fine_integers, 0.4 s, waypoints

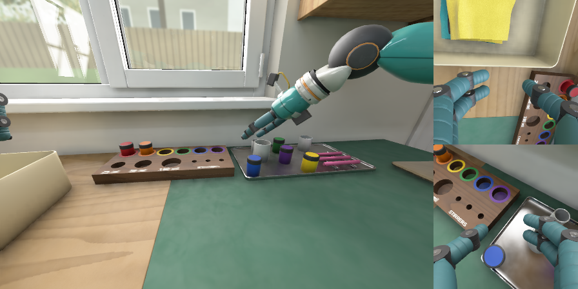R 550 -196 116, 59 40 -70, 56 -83 0, 45, tips 0 -32 146, 12 30 147, -12 30 147. L 446 264 163, 18 -1 -98, 98 0 18, 42, tips 0 30 145, 12 -29 147, -12 -29 147. Base. Head -12 22. Camera 199 -19 233, 91 -19 -37, -21 -98 0
54957,-19640,11623,-25833,-7939,-10843,4483,0,-3159,14559,1152,3048,14718,-1151,3021,14698,44649,26431,16335,21277,21222,1787,4204,0,3021,14533,1152,-2914,14657,-1151,-2873,14685,0,0,0,-2094,3835

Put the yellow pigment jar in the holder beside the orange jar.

49712,-35202,10128,-26242,-7126,-10995,4555,0,-3113,14560,1152,3110,14713,-1151,3077,14691,44641,26429,16346,21281,21226,1799,4177,0,3005,14527,1152,-2964,14674,-1152,-2863,14691,-6,26,1,-2086,3853
